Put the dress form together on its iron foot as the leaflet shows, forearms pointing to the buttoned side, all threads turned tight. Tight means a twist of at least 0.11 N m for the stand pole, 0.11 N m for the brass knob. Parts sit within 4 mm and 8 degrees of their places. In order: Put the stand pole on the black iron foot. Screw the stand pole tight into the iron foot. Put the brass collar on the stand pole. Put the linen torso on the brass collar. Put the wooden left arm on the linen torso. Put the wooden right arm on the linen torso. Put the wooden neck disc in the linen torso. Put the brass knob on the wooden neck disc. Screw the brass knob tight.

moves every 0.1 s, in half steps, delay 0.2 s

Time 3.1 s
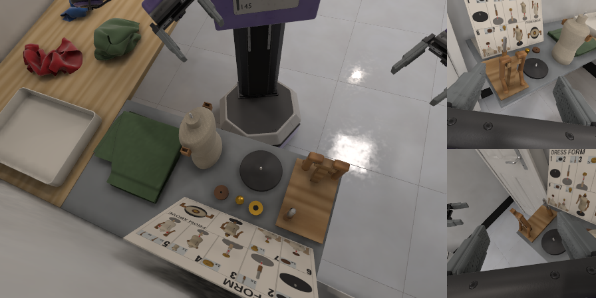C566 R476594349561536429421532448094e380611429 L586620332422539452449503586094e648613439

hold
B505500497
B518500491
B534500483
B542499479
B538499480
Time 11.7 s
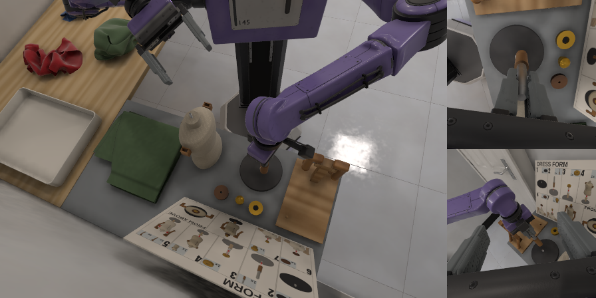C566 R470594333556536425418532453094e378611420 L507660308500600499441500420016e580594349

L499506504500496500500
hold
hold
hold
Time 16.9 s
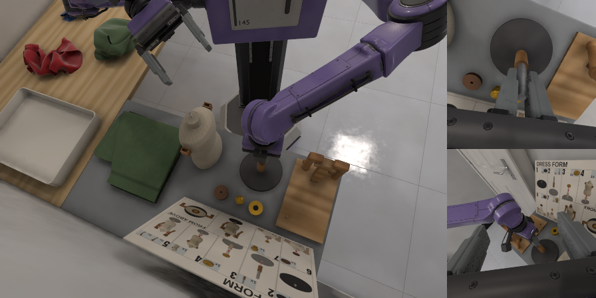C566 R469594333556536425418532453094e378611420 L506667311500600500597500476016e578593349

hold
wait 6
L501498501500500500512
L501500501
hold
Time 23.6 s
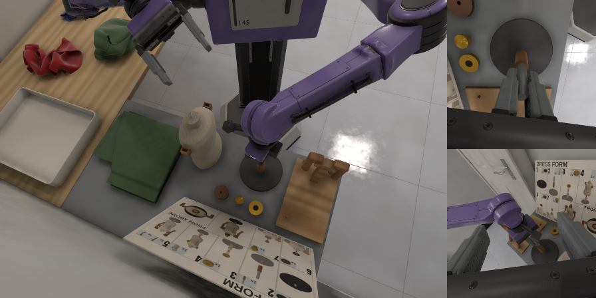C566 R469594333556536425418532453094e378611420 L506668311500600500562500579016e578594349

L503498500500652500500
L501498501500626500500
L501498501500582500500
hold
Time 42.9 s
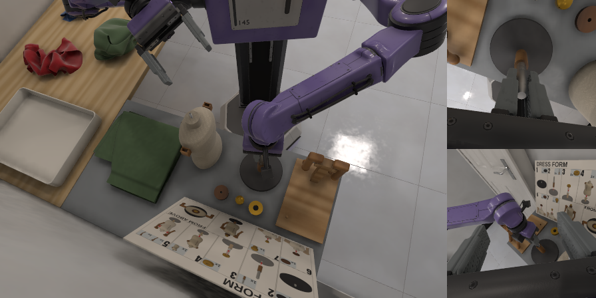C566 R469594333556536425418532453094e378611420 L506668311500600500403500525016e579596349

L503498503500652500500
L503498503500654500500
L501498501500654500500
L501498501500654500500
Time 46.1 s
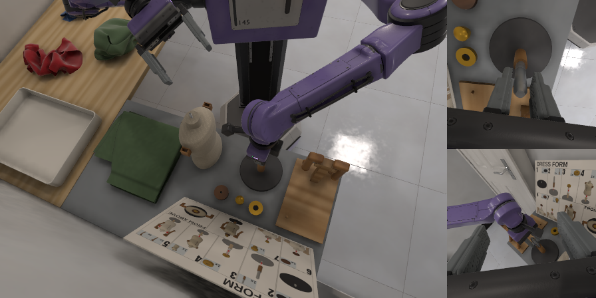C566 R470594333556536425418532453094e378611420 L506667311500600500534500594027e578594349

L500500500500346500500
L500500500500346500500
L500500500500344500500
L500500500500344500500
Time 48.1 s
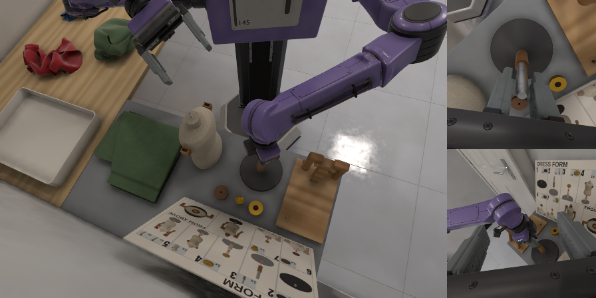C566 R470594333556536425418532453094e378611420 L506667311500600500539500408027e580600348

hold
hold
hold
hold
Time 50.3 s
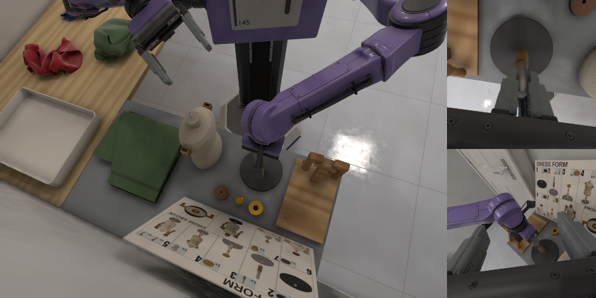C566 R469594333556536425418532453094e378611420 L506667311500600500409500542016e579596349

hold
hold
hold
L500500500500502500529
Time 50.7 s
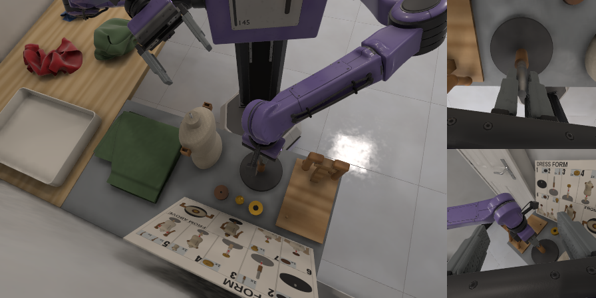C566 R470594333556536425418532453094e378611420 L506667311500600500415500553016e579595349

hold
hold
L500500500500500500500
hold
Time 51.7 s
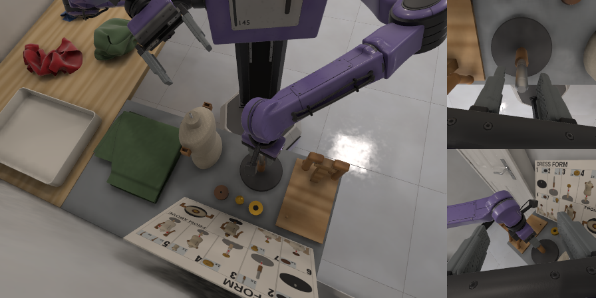C566 R470594333556536425418532453094e378611420 L506664311500600500416500554045e579594349

L491454472493486502500
L487488452487476502500
L484514435483470503505
L485538428479462505500
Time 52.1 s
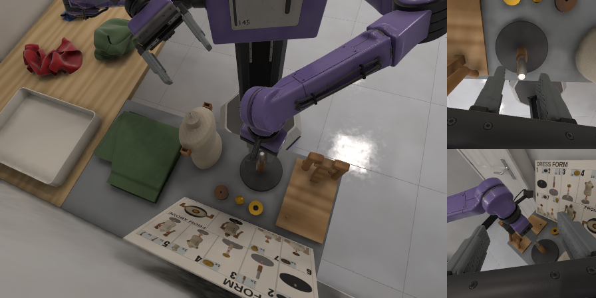C566 R470594334556536425418532453094e378611420 L505655309500600498414501550045e579590351

L485552426476458505507
L488560428475456504500
L488564431473456505503
L491568434473454505500
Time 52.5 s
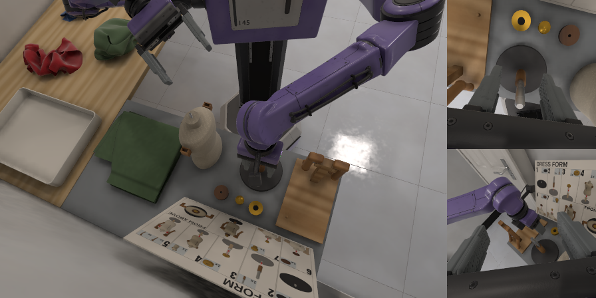C566 R469594333556536425417532453094e378611420 L503660298499599487405503532053e574593349

L491572437473454505500
L494574437473454505500
L494578442473456505500
L497578448475458504500
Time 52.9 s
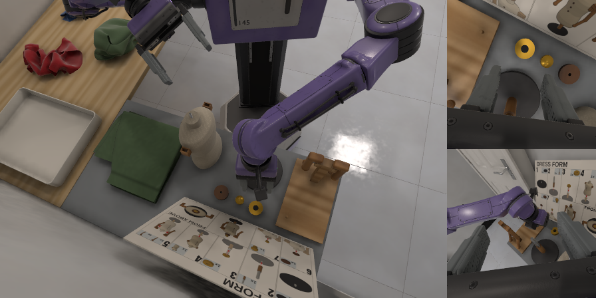C566 R470594333556536425417532453094e378611420 L501670288502597475400504508056e569599348

L497576456477462504500
L499566466483472503500
L499554477486480503500
L501536487
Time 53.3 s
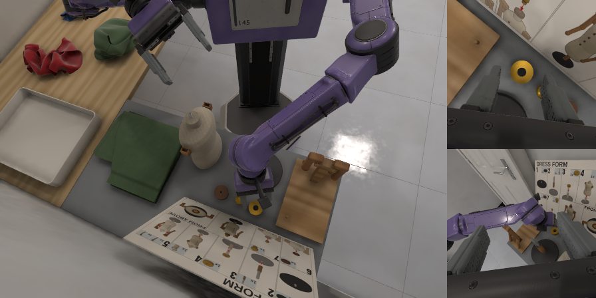C566 R469594333556536425417532453094e378611420 L501682280507593464401502486056e563607347

hold
hold
hold
hold
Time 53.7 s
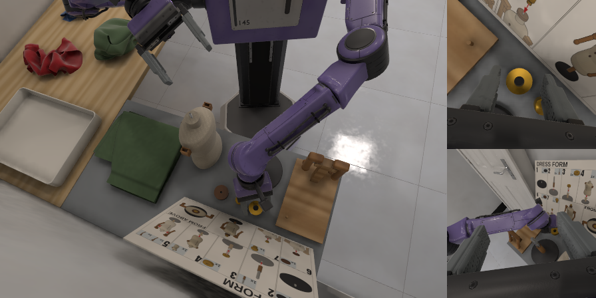C566 R470594333556536425418532453094e378611420 L501687278508591460402500480056e560611348

L501512499
L501526499
L501540496
L501548496
L501544496
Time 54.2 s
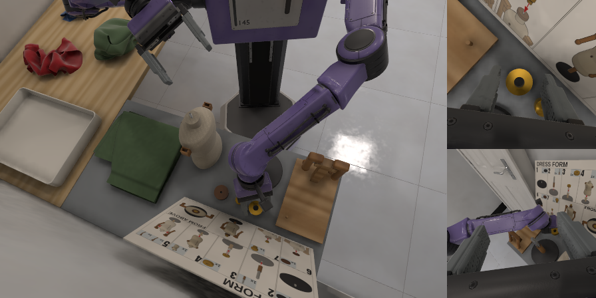C566 R470594334556536425418532453094e378611420 L501689278508591460402500480056e560612348

L501538496
hold
hold
hold
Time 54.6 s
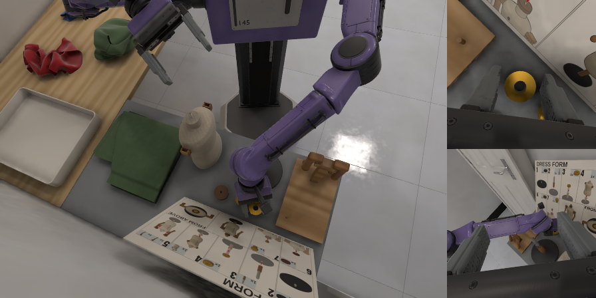C566 R469594333556536425418532453094e378611420 L501695277508591460402500480056e559617348

hold
L500500500500500500460
L500500500500500500460
L500500500500500500460
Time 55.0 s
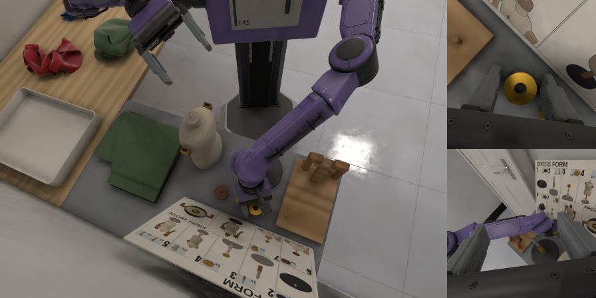C566 R470594333556536425418532453094e378611420 L501697277508591460402500480056e558618348

L500500500500500500490
L500500500500500500490
L500500500500500500490
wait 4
L501480501
L500456503500504500500
L502422510500510500500
L502396518500518500500
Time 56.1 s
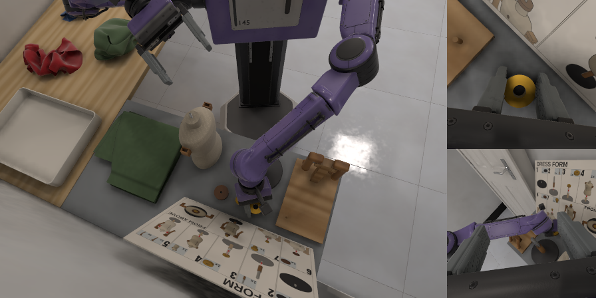C566 R469594333556536425418532453094e378611420 L501696277508591460402500480041e558618348

L505376532500526500500
L506366544501530499500
L509364558501534499500
L510366572503534500500
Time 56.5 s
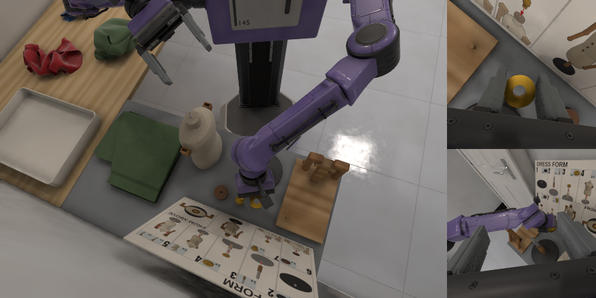C566 R469594333556536425418532453094e378611420 L501681280504591459401500489041e564608347

L511374585503534500500
L513388597503532500500
L513414600501530499500
L513442597500524500500
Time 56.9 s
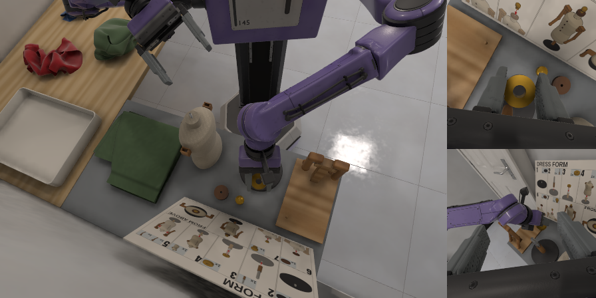C566 R469594333556536425418532453094e378611420 L503661290497591459400500507041e576594349

L511476579500518500500
L506502555500512500500
L504510531501508499500
hold
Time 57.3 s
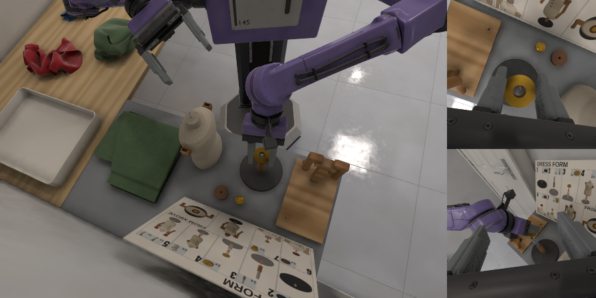C566 R470594334556536425418532453094e378611420 L505652304492591460402500519041e586586353

hold
hold
hold
hold
L500502500496500502500
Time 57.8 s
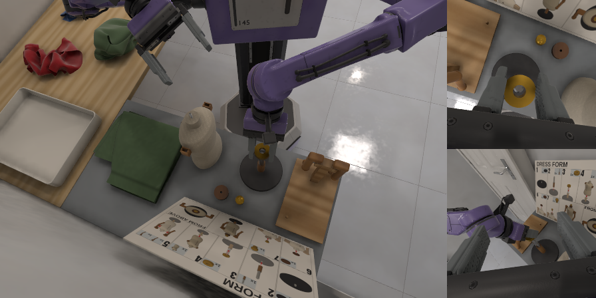C566 R469594333556536425418532453094e378611420 L505654307492591460402500522041e588586353

L501506501490500505500
L501510501487500505500
L500514503489500503500
L500518500
L500522500496500502500
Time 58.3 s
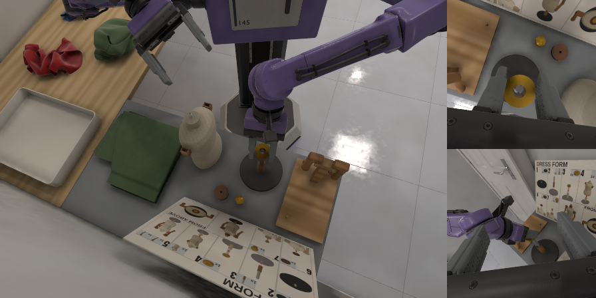C566 R469594333556536425418532453094e378611420 L505655307490590457402500522041e589586353

L500530500
L500536500
L501552501
L500564500
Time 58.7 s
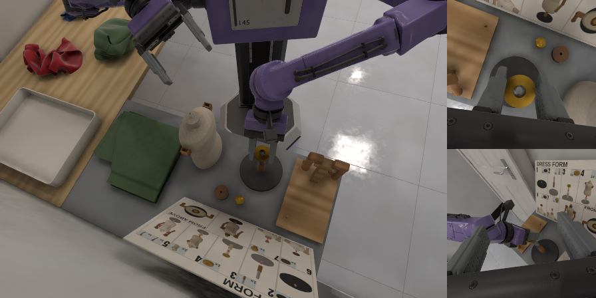C566 R469594333556536425418532453094e378611420 L505658307489588454402500522041e589587353

L500574500
L500574500
L500562500
L500548500e488518492
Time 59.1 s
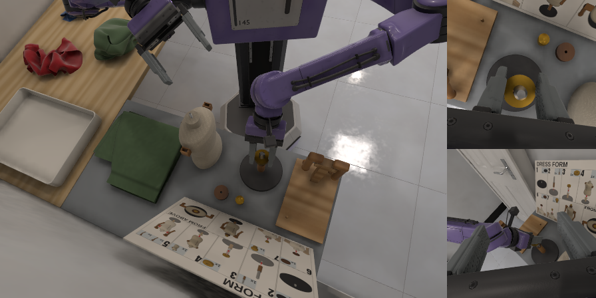C566 R469594334556536425418532453094e378611420 L505667307489588454402499522041e588592351

L500530500
hold
hold
hold
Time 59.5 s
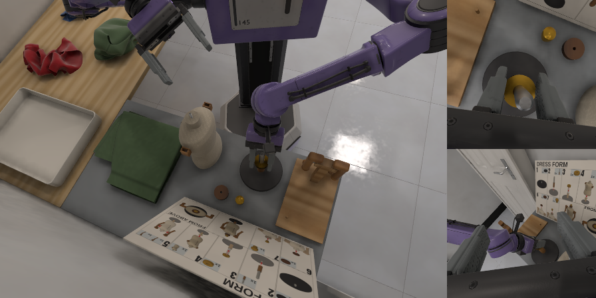C566 R470594333556536425418532453094e378611420 L505675307489588454402499522041e587595350

hold
L500500500500500500517
hold
hold
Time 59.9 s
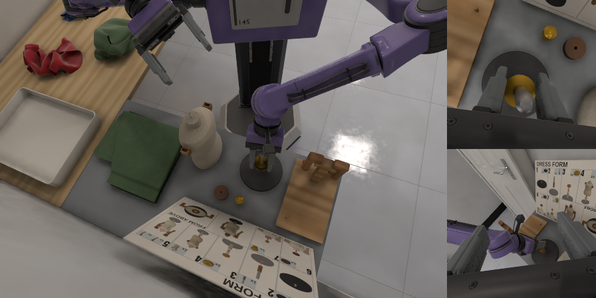C566 R470594333556536425418532453094e378611420 L505676307489588454402499522041e586595350

hold
R500502500 L501496501
R497510497502496504500 L502478504
R491522495502490510493 L503456508
R486536492505482518500 L506430514497500500500
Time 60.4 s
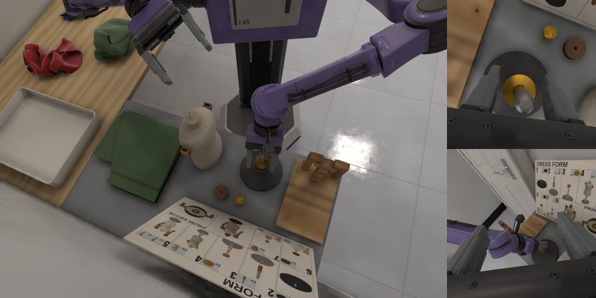C566 R470594333556536425418532453094e378611420 L505676307489588454402499522058e586595350

R481548491507476525485 L511410518494500500500
R478558491508470529500 L527390517492500500500
R478562491508468532488 L549380515487500502500
R477566492508466535500 L581386507483500503500
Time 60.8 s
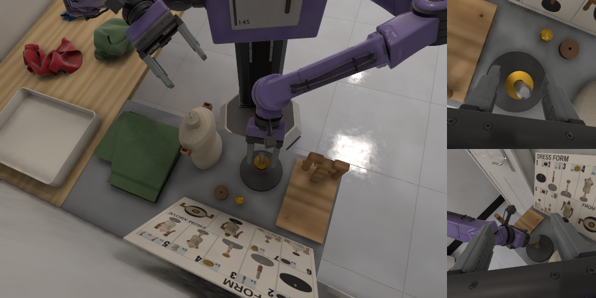C566 R468598332558541430419526448078e378612420 L506667308489588453402499522058e589591351

R477568492505464535492 L608398499480500504500
R477572492504462534500 L627416490479500505500
R478574491500462533500 L639430482477498504500
R481576491500464530500 L646440478476498505500
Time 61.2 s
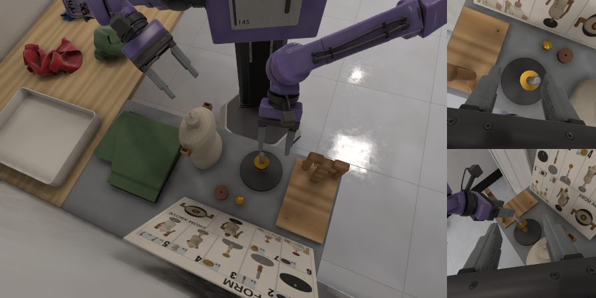C566 R464608331561554443425515435058e378611419 L515650310488583446402500522058e601582359

R486572492498468526500 L649448475476500505500
R493562493498474520500 L651454474476500505500
R498550496499482513500 L652458472477500504500
R503532497500490508500 L642462474479498502500
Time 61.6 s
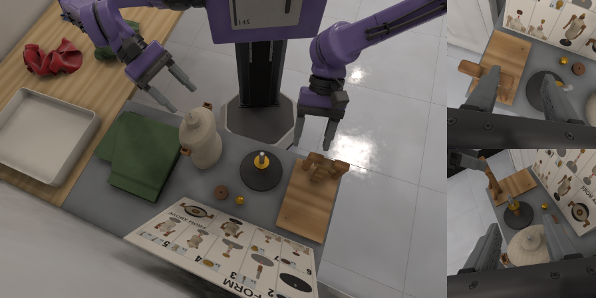C566 R461619330562564455438504422058e379610418 L536640307485576437402500522058e621583372

R501518499 L629464476482498502500
L601472482485498502500
L576480486
L546488491
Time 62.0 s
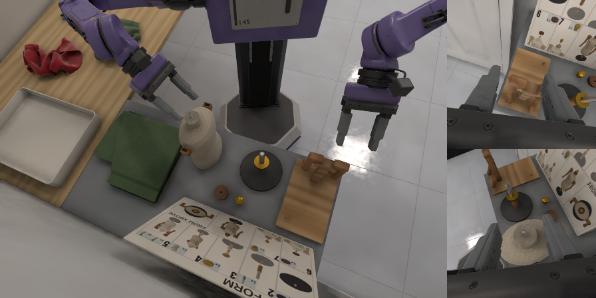C566 R461626329561568459444500417058e379610417 L558633303484568428402500522058e637593389

L524494495497500500500
hold
hold
hold
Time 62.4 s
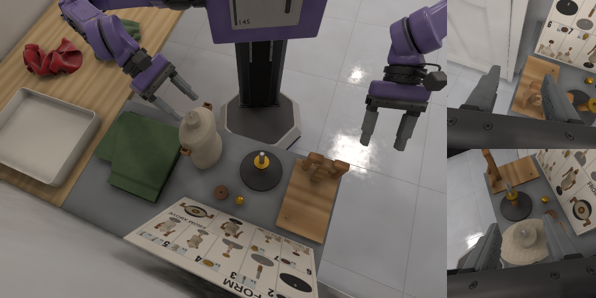C566 R461626329561568459444500417058e379610416 L568631301484565425402500521058e641598396

hold
R504516498
R507534496
R511554494
R512564492
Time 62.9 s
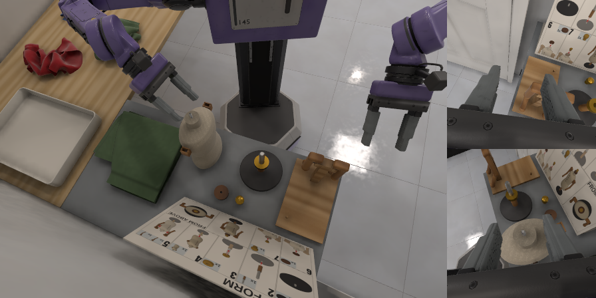C566 R461626329561568459444500417058e379610416 L568631301484564425402500522058e642599396

R512560492
R511550494
R508532497
hold
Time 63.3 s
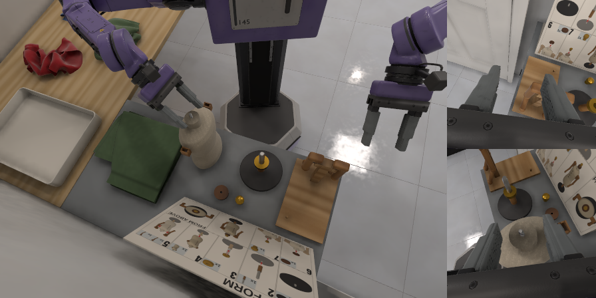C566 R463635328561568459444500417058e379610416 L568631301484564425402500522058e642598396

hold
hold
hold
R500500500500502500460
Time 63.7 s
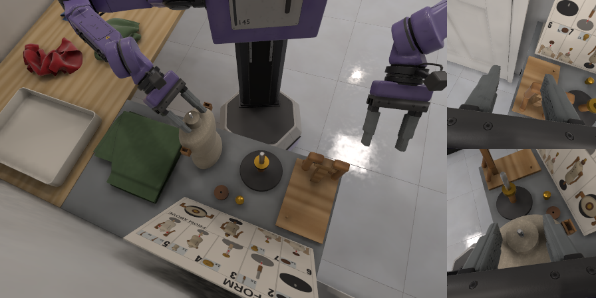C566 R464639327561568459444500417058e379610415 L568631301484564425402500522058e642598396

R500500500500502500460
R500498500500500500460
R500498500500500500490
R500498500500500500490
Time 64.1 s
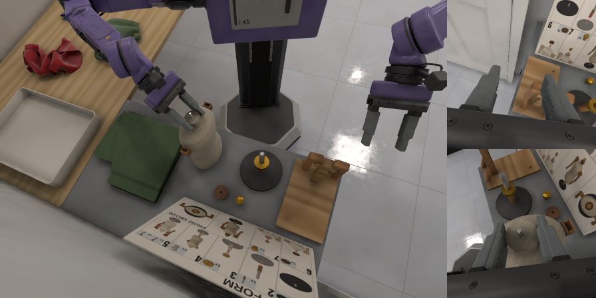C566 R464639327561568459444500417042e379610416 L568631301484564425402500522058e642598396

R500498500500500500490
hold
L500500500
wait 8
R500478500500502500500
R501456499500506500500
R507432493500518500500
R511418488499530499500
R519412482497542500500
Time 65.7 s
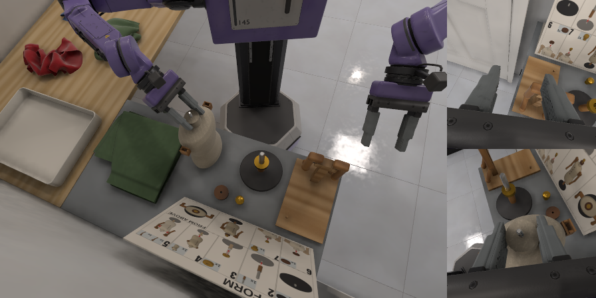C566 R464637327560568459443501418042e379610415 L568631301484564425402500522058e642598396

R526412478497548500500
R532416475497552500500
R535420475499554499500
R536424476499554499500
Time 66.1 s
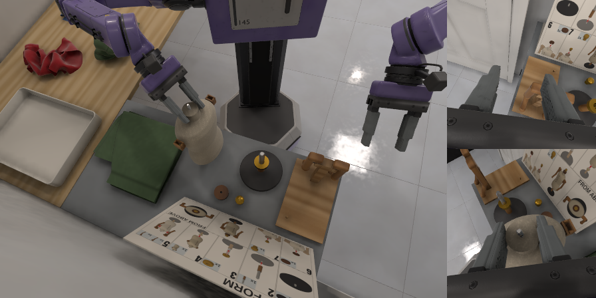C566 R466625325552569449429500429042e380603412 L568631301484564425402500522058e642598396

R539428476499554499500
R540430477497554500500
R540434477497554500500
R543436477497554500500
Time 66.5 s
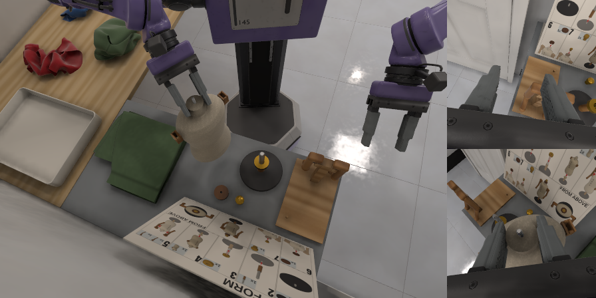C566 R471614321535569436412501452042e385589405 L568631301484564425402500522058e642598396

R545440479499554499500
R547444479499554499500
R549446480499554499500
R552450480499552501500
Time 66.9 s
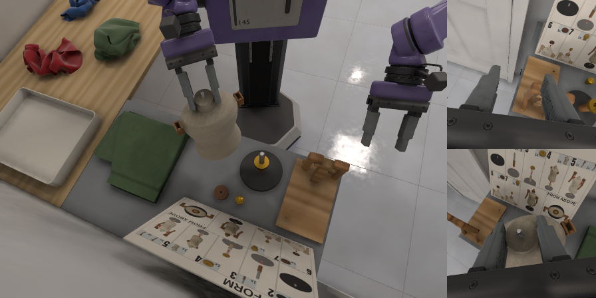C566 R477604317516569429402500479042e396573398 L568631301484564425402500522058e642598396

R556450481499552501500
R560454480499552501500
R564460481497554500500
R570470481497554500500
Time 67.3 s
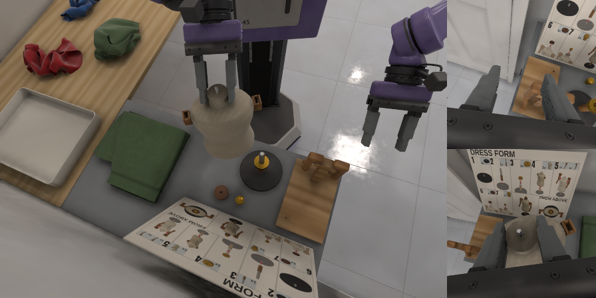C566 R485597314495569428400500507042e413559392 L568631301484564425402500522058e642598396

R574480479497552500500
R573498481497548500500
R566516485499544499500
R548528490499534499500
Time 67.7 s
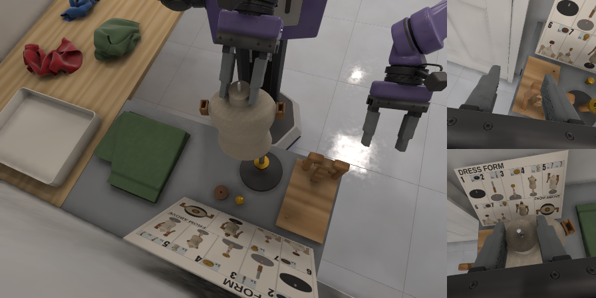C566 R495591310475569432406500535042e435551388 L568631301484564425402500522058e642598396

R528532496500524500500
R511524500499514501500
hold
hold
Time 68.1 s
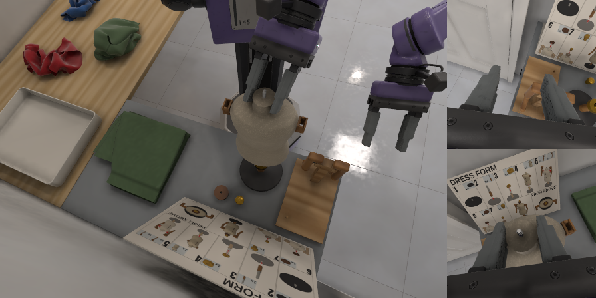C566 R504595308462569438415501553042e452552384 L568631301484564425402500522058e642598396

hold
hold
R500506500
R500512500
R500518500
